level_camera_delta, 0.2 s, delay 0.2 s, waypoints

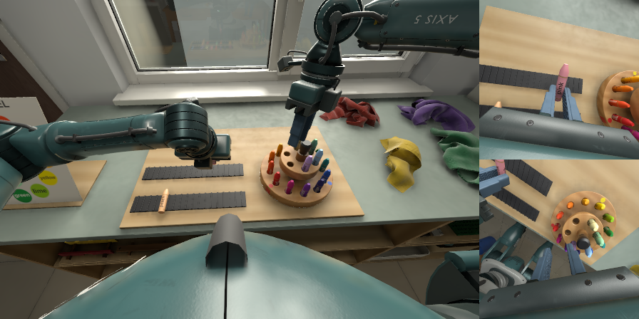R 130 269 301, -10 98 -19, 66 21 72, 30. L -72 354 321, 4 86 50, 100 -3 -3, 14. Base. Head -3 49. Camera 467, 0 75 66, 100 0 0

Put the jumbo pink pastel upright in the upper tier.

R465505510486467510500 L541473493530505500495 B500501500
